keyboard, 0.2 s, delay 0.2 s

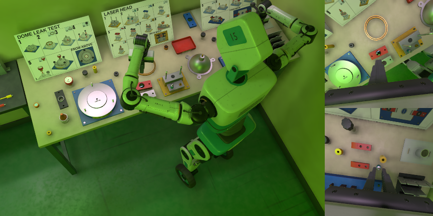R 663 1595 1291, 0 100 0, 93 0 38, 21. L -43 1459 908, 0 100 0, 100 0 -5, 0. Base. Camera 2506, 4 91 42, 100 -5 0

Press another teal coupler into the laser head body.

R> f2
